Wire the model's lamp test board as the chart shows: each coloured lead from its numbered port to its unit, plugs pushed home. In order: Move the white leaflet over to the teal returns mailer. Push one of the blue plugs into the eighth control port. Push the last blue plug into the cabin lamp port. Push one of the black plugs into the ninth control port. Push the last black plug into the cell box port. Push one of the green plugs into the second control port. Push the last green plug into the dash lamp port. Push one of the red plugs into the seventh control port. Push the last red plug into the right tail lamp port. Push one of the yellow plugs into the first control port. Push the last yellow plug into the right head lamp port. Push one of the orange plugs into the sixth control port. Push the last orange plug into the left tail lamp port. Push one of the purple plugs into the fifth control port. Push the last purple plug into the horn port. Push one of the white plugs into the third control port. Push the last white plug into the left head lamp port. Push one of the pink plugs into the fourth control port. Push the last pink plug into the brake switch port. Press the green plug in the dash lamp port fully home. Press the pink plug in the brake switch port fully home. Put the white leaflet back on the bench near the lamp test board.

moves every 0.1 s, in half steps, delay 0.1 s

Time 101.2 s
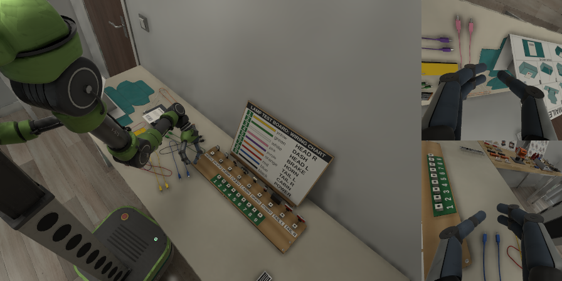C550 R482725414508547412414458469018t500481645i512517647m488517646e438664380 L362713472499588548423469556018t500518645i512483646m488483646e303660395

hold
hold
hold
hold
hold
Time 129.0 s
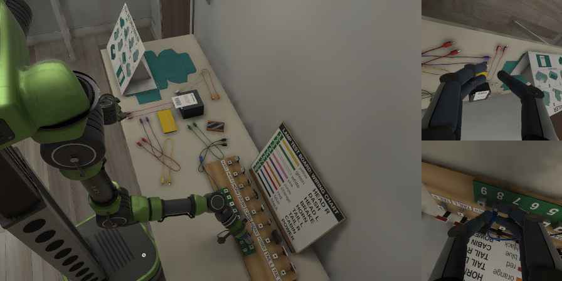C553 R558796356547588496448532579005t500493646i512517647m488512645e444722352 L422767486516588546448468579018t500518645i512483646m488483646e337714435

R499514496
R495512498
R496512500
R496512501
R501512502
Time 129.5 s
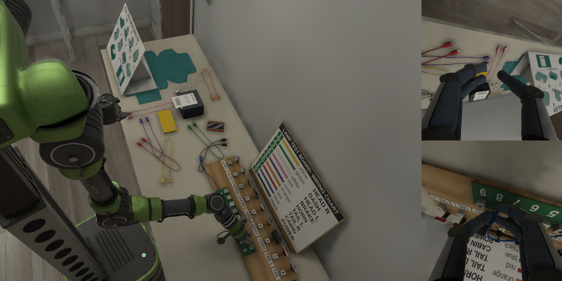C553 R558797356548588496448532579004t500492646i512517647m488511645e444722352 L421767486516588545448468579018t500518645i512483646m488483646e337714435

R503512501
R504512499
R503512497
R501514497
R499514496
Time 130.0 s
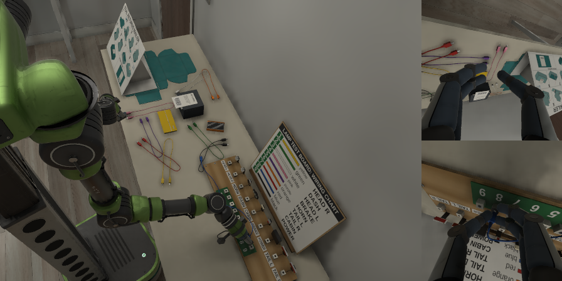C553 R558797356548588496448532579004t500492646i512517647m488511645e445722353 L421767486516588546448468579018t500518645i512483646m488483646e337714435

R499512498
hold
hold
R500500500
R501494502
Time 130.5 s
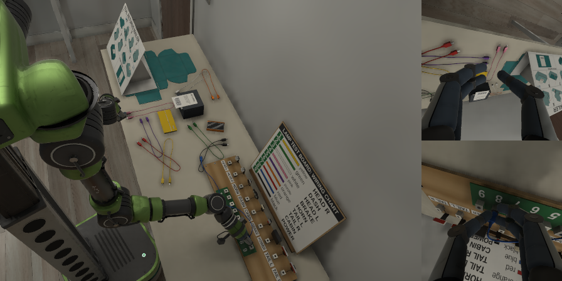C553 R558798356548588496448532579004t500492646i512517647m488511645e445722353 L421767486516588546448468579018t500518645i512483646m488483646e337714435

hold
hold
hold
hold
Rt500507497m500489496
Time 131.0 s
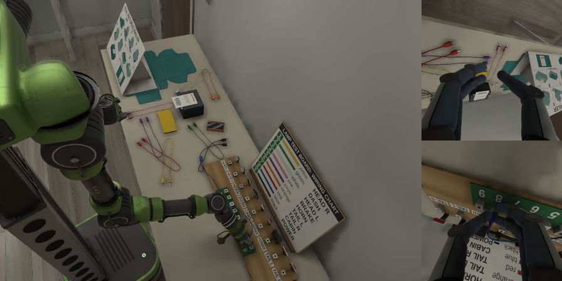C553 R558798356547588496448532579005t500492646i512517647m488511645e445722353 L422767486516588546448468579018t500518645i512483646m488483646e337714435

Rt500501500m500499500
Rt500498500i500502500m500501500
Rt500497500i500503500m500502500
Rt500496499i500505500m500503499
R500498500t500490499i500506500m500507500
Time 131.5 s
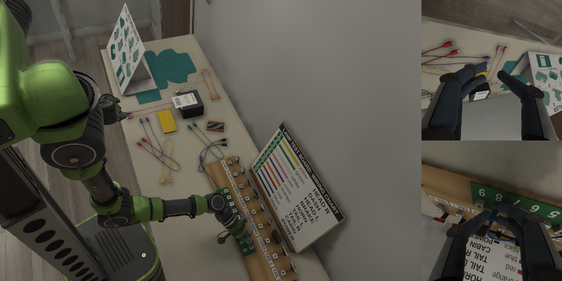C553 R558797356547588496448532579010t500489646i512519647m488514645e445722353 L422767486516588546448468579018t500518645i512483646m488483646e337714435

Rt500489499i500502500m500507501
Rt500493500i500498500m500504501
Rt500498500i500496500m500500501
hold
R497494499
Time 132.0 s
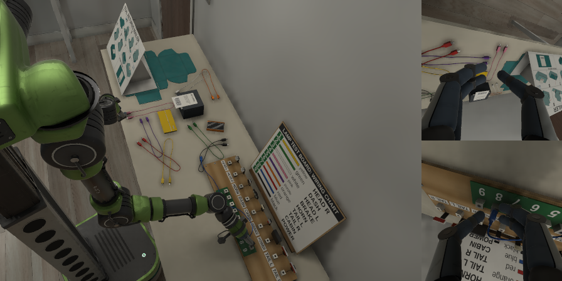C553 R558797356547588496448532579023t500480645i512520647m488519646e445722353 L422767486516588546448468579018t500518645i512483646m488483646e337714435

R494488500
R489474500
R485458500
R478436500
R471412503
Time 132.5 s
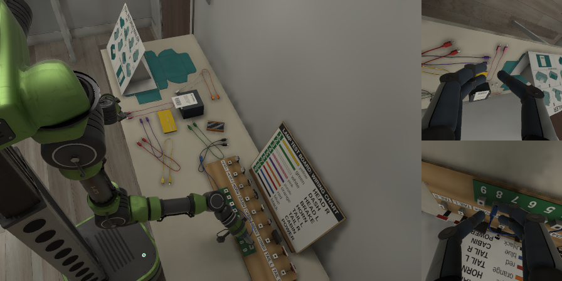C553 R557793356547588496448532579021t500480645i512519647m488518646e443722352 L422767486516588546448468579018t500518645i512483646m488483646e337714435

R475410512496492501500
R488428529492478501500
R502456544486464501500
R512474553483456500500
R514484557482454498500
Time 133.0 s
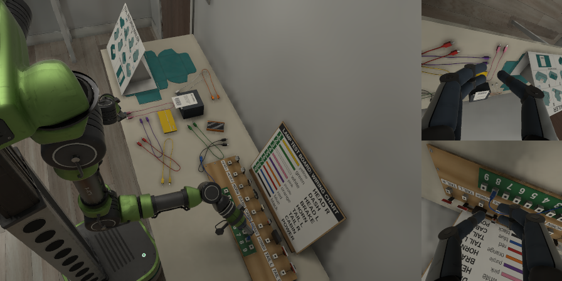C553 R554779361547588497439535571021t500480645i512519647m488518646e436722350 L421767486516588546448468579018t500518645i512483646m488483646e337714435

R513486555481452497500
R511488556481452497500
R507490555481452495500
R505490556481452495500
R502492555480452493500
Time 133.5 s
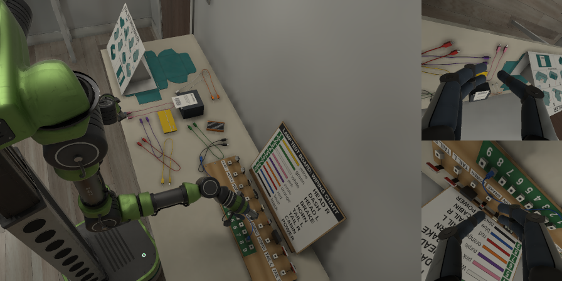C553 R557777372549587501421544543021t500480645i512519647m488518646e436722350 L422767486516588546448468579018t500518645i512483646m488483646e337714435

R503494557479452491500
R500494556481454490500
R499496556480454488500
R496494555480454488500
R494496556480454487500
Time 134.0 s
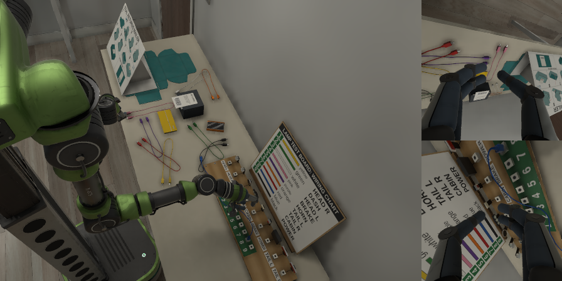C553 R557776383553585505416553509021t500480645i512519647m488518646e435722349 L422767486516588546448468579018t500518645i512483646m488483646e337714435

R490496556482454486500
R488498556482454486500
R485498555481454484500
R483498556483454483500
R481498557482454481500
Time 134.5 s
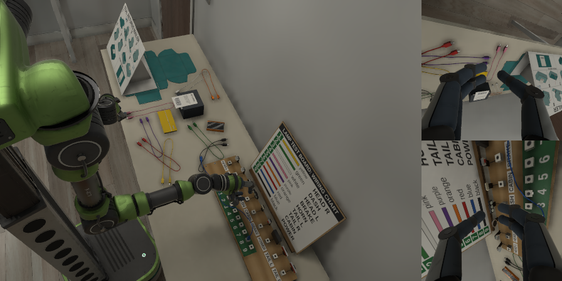C553 R556775394559580511423560476021t500480645i512519647m488518646e433722348 L422767486516588546448468579018t500518645i512483646m488483646e337714435

R481498550484460482500
R485498538489470487500
R488500524492480490500
R492498518494484491500
R493500516495486493500
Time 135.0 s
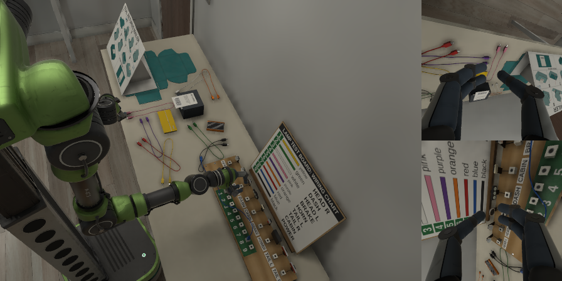C553 R553775403563575517437563455021t500480645i512519647m488518646e432722347 L422767486516588546448468579018t500518645i512483646m488483646e337714435

R491500516496486495500
R491502514496488495500
R488500518493484494500
R483498528491476488500
R477498541487466484500
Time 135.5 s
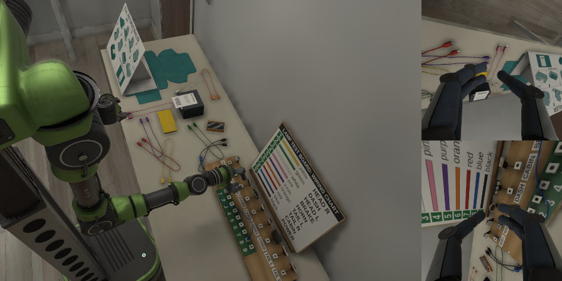C553 R551775406565573520445564447021t500480645i512519647m488518646e432721347 L422767486516588546448468579018t500518645i512483646m488483646e337714435

R470500548486460480500
R467502552483458479500
R462502551484458476500
R460502552484458476500
R458500553486456475500
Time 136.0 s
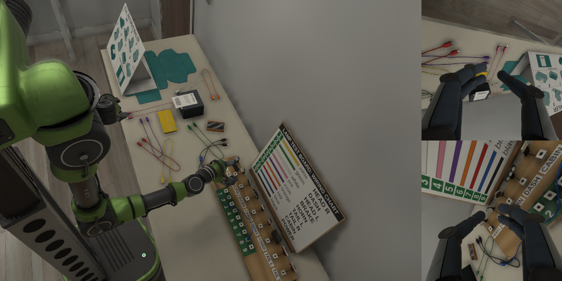C553 R546775416568567531470563429021t500480645i512519647m488518646e431721346 L422767486516588546448468579018t500518645i512483646m488483646e337714435

R458500551486456475500
R457502549485456474500
R454504548485458474500
R454504548487458473500
R454504546487458473500
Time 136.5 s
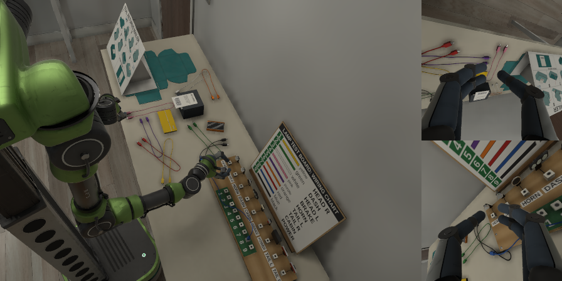C553 R537775426568558544503558418021t500480645i512519647m488518646e431721346 L422767486516588546448468579018t500518645i512483646m488483646e337714435

R453502544487458473500
R453502544489458472500
R452504542489458472500
R452506542488458470500
R451506541488458470500
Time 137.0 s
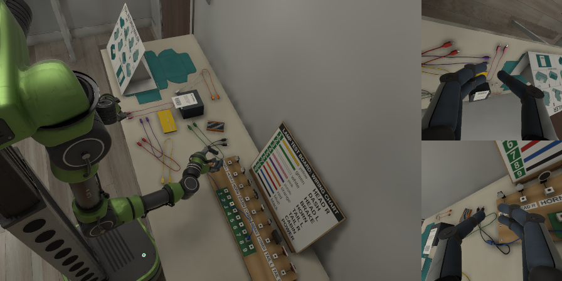C553 R528776435564550558536547420021t500480645i512519647m488518646e432721346 L422767486516588546448468579018t500518645i512483646m488483646e337714435

R451506541488458470500
R453506538489458472500
R454506535488458470500
R456508535488458470500
R457508534490458469500
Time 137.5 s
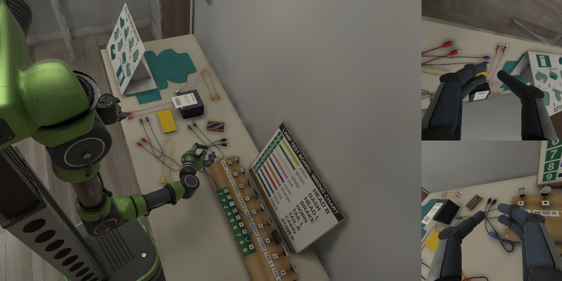C553 R518777443556542572566530431021t500480645i512519647m488518646e434722347 L422767486516588546448468579018t500518645i512483646m488483646e337714435

R459508533490458469500
R459510531491460471500
R460510529491460471500
R462512528491460471500
R465512527490458469500
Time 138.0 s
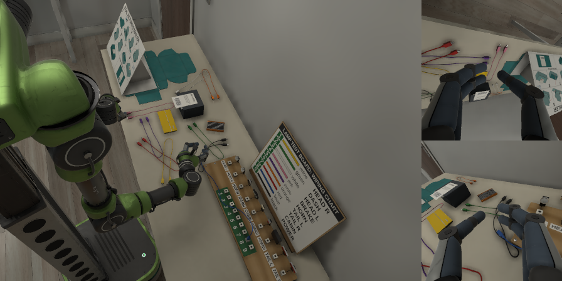C553 R510779450543537583586511451021t500480645i512519647m488518646e438722350 L422767486516588545448468579018t500518645i512483646m488483646e337714435

R467512526490458469500
R469510525490458469500
R470512522488458470500
R474512521489458472500
R476512520489458472500
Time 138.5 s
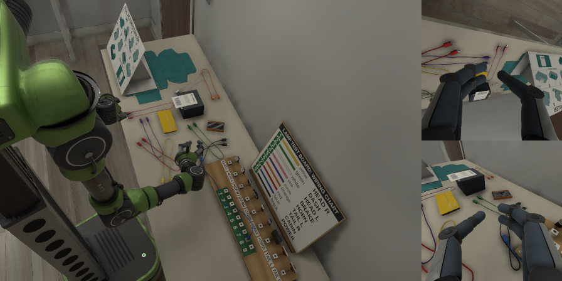C553 R504781455526536590597489477021t500480645i512519647m488518646e444722354 L422767486516588545448468579018t500518645i512483646m488483646e337714435

R479512519491458471500
R481512516491458471500
R484512515489458472500
R487512511489456472500
R489510511489456472500
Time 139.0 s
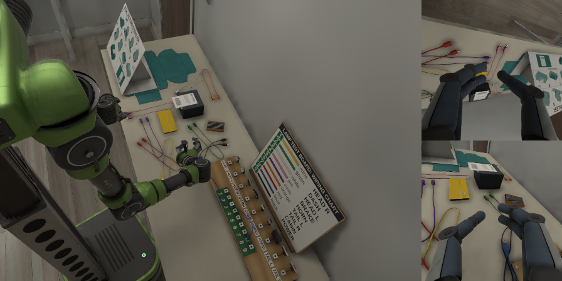C553 R499784459507538592595469506021t500480645i512519647m488518646e450721359 L422767486516588545448468579018t500518645i512483646m488483646e337714435

R493508509489456472500
R497508508488456475500
R500506506488456475500
R502504506486456475500
R504502505487460477500
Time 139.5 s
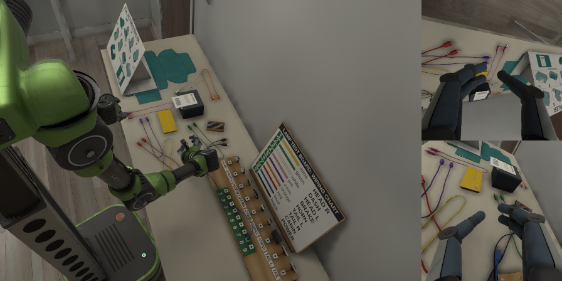C553 R498786461487545588582454535021t500480645i512519647m488518646e458719366 L422767486516588545448468579018t500518645i512483646m488483646e337714435

R503502501492472484500
hold
R499500498
hold
hold
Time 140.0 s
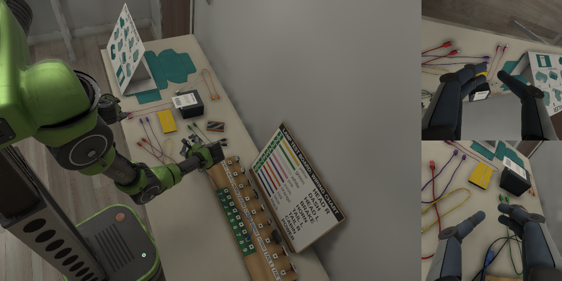C553 R498787461478551584571450549021t500480645i512519647m488518646e463717371 L422767486516588545448468579018t500518645i512483646m488483646e337714435

B502499500
B508492499
B518481498
B529470497
B536462496
B539459496
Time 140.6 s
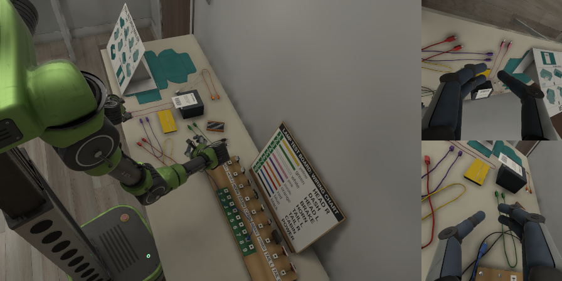C553 R506786460479551584571449549021t500480645i512519647m488518646e472717369 L429767485517588545448469580018t500518645i512483646m488483646e346714434

B537460496
B531467496
B521478497
hold
hold
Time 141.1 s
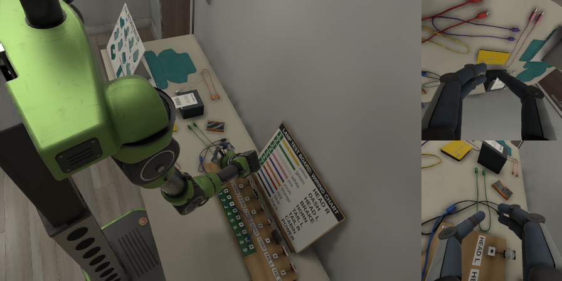C553 R535787453480550584572450548021t500480645i512519647m488518646e495718363 L458767479516588545450468580018t500518645i512483646m488483646e371714430

hold
hold
hold
hold
hold
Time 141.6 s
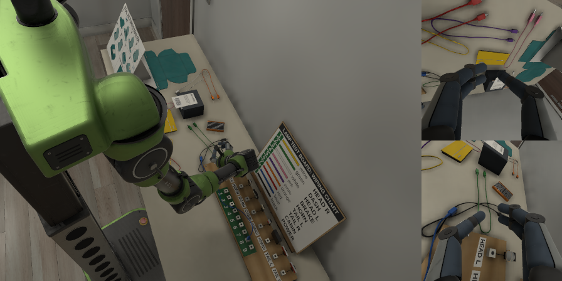C553 R532787454480551584572449548021t500480645i512519647m488518646e496717364 L456767480517588545450468580018t500518645i512483646m488483646e371714430

hold
hold
hold
hold
hold
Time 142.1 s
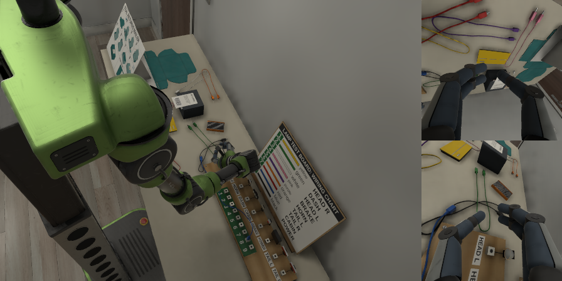C553 R533787453480551584572450548021t500480645i512519647m488518646e496717363 L457767480517588545450468580018t500518645i512483646m488483646e371714430

hold
hold
R467502483503508503500t500502500i500498500m500499500
R434506468507514506500t500505498i500496499m500496499
R406512453506522510500t500502500i500498500m500499500
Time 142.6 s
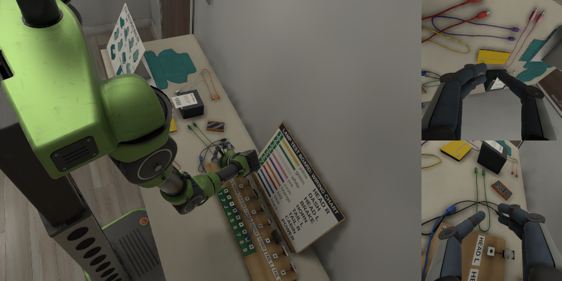C553 R533787453480550584572450547021t500480645i512519647m488518646e495718363 L457767480517588545450468580018t500518645i512483646m488483646e371714430

R397510450505524513500t500505499i500496499m500496499
R396512449501524514500t500498501i500501500m500501501
R403514455501520514500t500498501
R434532479500514511500
R468548506
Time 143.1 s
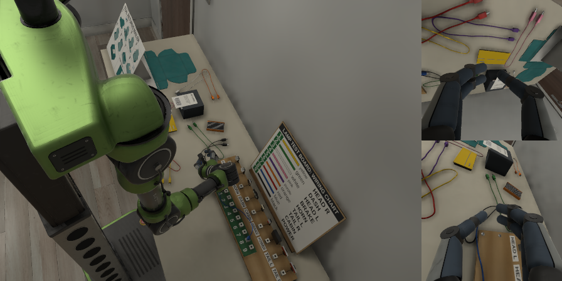C553 R514789444489548587582455534016t500483645i512516646m488516646e477722347 L457767480517588545450468580018t500518645i512483646m488483646e371714430

R494544517
R501530514501500502500
hold
hold
hold
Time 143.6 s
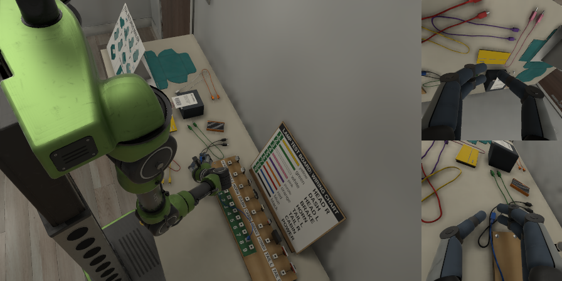C553 R511796445491547588585458532018t500482646i512517646m488517647e477722348 L457767480517588545450468580018t500518645i512483646m488483646e371714430

hold
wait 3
R499498498
hold
hold
hold
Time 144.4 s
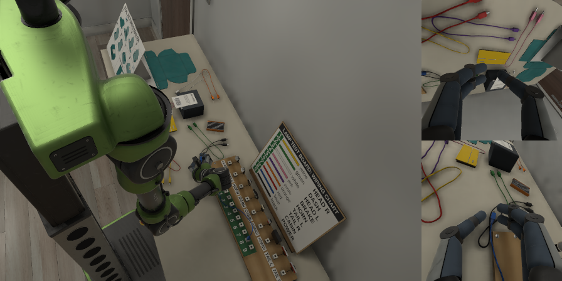C553 R511796445490547588585458532018t500482646i512517646m488517647e477722348 L457767480517588545450468580018t500518645i512483646m488483646e371714430

R508518510500486500500
R514534520500472500500
R518538529500472500500
R514532531
R506524521
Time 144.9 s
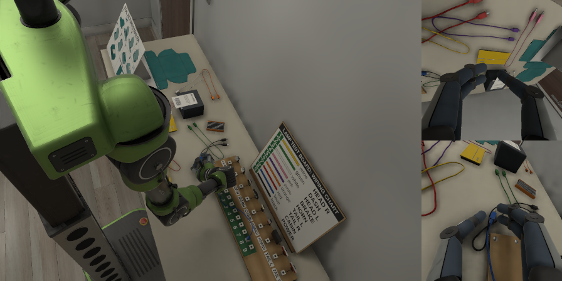C553 R513801448481547586581458541018t500482646i512517646m488517647e485721355 L457767480517588545450468580018t500518645i512483646m488483646e371714430

R500518511
R499514503
R497512499
hold
hold
